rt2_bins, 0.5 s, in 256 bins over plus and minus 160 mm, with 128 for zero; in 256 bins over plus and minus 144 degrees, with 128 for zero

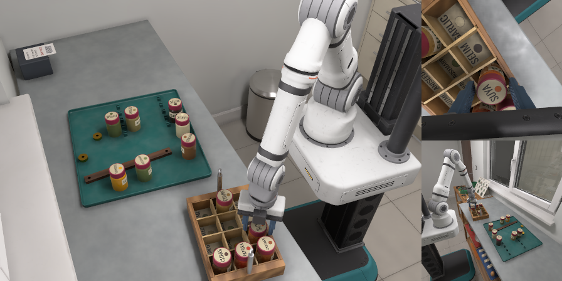R 381 232 78, 0 0 -100, -86 51 0, 55. Base. Camera 714 812 1071, -23 -66 -71, -95 32 0

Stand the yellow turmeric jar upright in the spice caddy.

0 151 106 162 128 128 134 127 128 128 128
